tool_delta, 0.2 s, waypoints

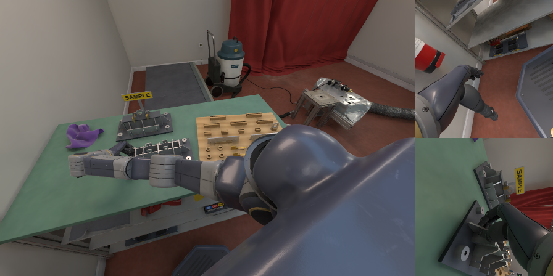R -358 603 419, 50 84 22, -31 -6 95, 1, tips 14 38 125, 23 54 125, 5 54 126, -10 43 55, -22 42 51. L -234 990 -227, 0 100 0, 70 0 -71, 96, tips 15 12 123, 21 -106 124, 4 -106 125, -13 -107 122, -28 -104 102. Base. Head -45 48. Camera 1512, 0 74 67, 100 0 0

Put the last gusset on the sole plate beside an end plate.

R501500501500500500505t500497500i500503500m500503500r500500500l500500500 L500500500500500500500
